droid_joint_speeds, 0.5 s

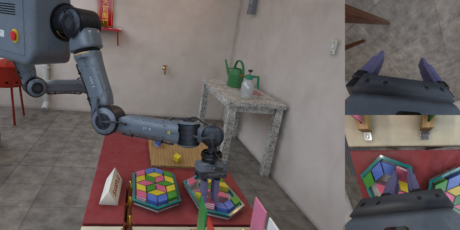R joints -2 22 71 78 -3 -92 -120, 127 -773 813, -12 -15 -98, -78 63 0, 26. L joints 13 -3 -14 80 5 -93 9, 497 139 763, 0 0 -100, 0 100 0, 94. Torso joints 461. Base. Camera -658 -1090 1340, 81 51 -30, 56 -82 11

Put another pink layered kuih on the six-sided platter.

[0.00, 0.00, 0.00, -0.02, 0.00, 0.02, 0.00, 0.58, 0.00, 0.00, 0.00, 0.00, 0.00, 0.00, 0.00, 0.00, 0.000, 0.000, 0.000, 0.000]
